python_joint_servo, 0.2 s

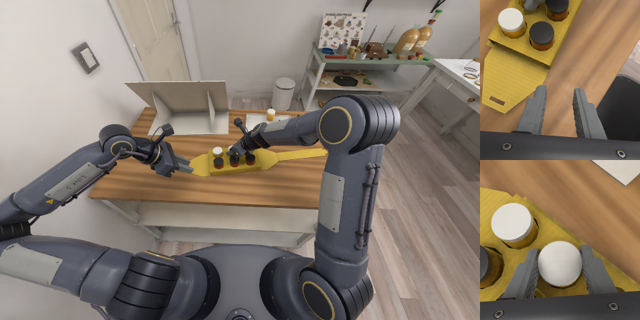R joints -25 44 -11 98 44 17 102, 556 35 51, 39 51 -76, 79 -61 0, 42. L joints 75 57 110 119 123 -70 -14, 397 182 145, 27 -51 -82, -88 -47 0, 28. Torso joints 442. Base. Head 0 52. Camera 48 1 629, 61 0 -79, 0 -100 0
right.servo_j([-0.444, 0.760, -0.185, 1.709, 0.774, 0.295, 1.785])
right.gripper.move(0.042)
left.servo_j([1.302, 0.995, 1.914, 2.081, 2.144, -1.222, -0.241])
left.gripper.move(0.028)
torso.move(0.442)
base.move(0.000, 0.000, 0.000)
head.move(0.001, 0.908)

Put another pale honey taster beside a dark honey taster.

right.servo_j([-0.453, 0.760, -0.194, 1.707, 0.771, 0.298, 1.793])
right.gripper.move(0.055)
